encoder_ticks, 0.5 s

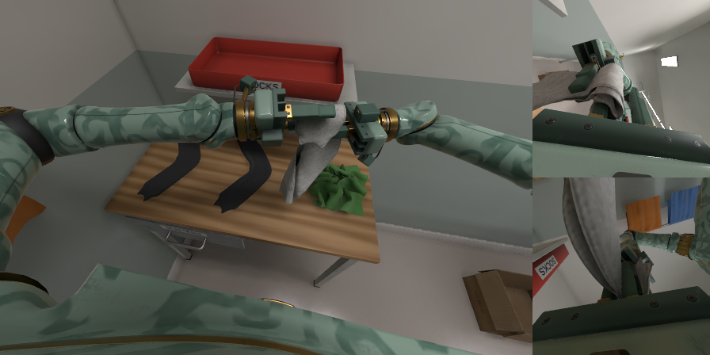R joints 78 39 -89 88 -25 67 61, 445 -17 1155, -28 96 -2, -96 -28 1, 5. L joints 74 46 -83 122 148 0 169, 424 -27 1205, 25 -97 1, -43 -10 90, 28. Torso joints 406. Base. Head 11 54. Camera 116 15 1433, 57 12 -81, 20 -98 0
2937,2489,1032,3044,1760,2806,2747,5,2889,2569,1100,3437,3736,2049,3975,28,406,0,0,2048,2178,2666

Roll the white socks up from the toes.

2937,2524,1042,3019,1732,2876,2689,6,2889,2569,1101,3437,3736,2049,3975,28,406,0,0,2048,2178,2666
